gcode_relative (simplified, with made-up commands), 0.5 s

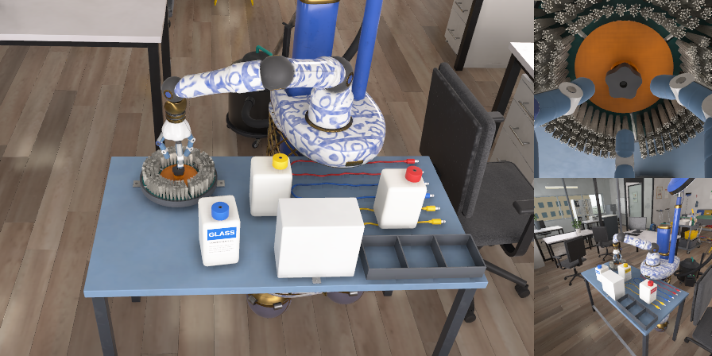R 81 -509 115, -1 0 -100, 50 86 0, 55, tips 0 -35 147, 32 16 147, -30 20 147. Base. Camera 1584 -678 1272, -74 23 -63, 25 97 6

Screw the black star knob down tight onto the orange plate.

G91 G1 X0.1 Y0.4 Z55.8 A0.0 B0.0 C0.0 S55.5
M100 (index) -1.2 0.7 0.1
M100 (middle) 0.6 -1.1 0.0
